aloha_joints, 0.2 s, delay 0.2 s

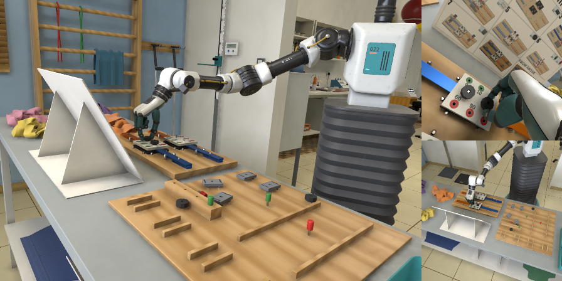R joints 26 56 57 48 -55 4, 453 -713 61, 0 0 -100, 87 -50 0, 11, tips 13 28 125, 17 63 126, 7 45 69, -10 42 62, -21 41 56. Torso joints 332. Base. Camera 1344 -165 315, -91 -32 -24, -35 93 7
[0.446, 0.980, 0.990, 0.836, -0.965, 0.061, 0.11, 0.013, 0.028, 0.125, 0.017, 0.063, 0.126, 0.007, 0.045, 0.069, -0.010, 0.042, 0.062, -0.021, 0.041, 0.056, 0.332, 0.000, 0.000, 0.000]

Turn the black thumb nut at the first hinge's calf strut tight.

[0.446, 0.980, 0.993, 0.835, -0.966, 0.064, 0.18, 0.012, 0.024, 0.125, 0.019, 0.068, 0.126, 0.007, 0.045, 0.068, -0.010, 0.042, 0.061, -0.021, 0.041, 0.055, 0.332, 0.000, 0.000, 0.000]
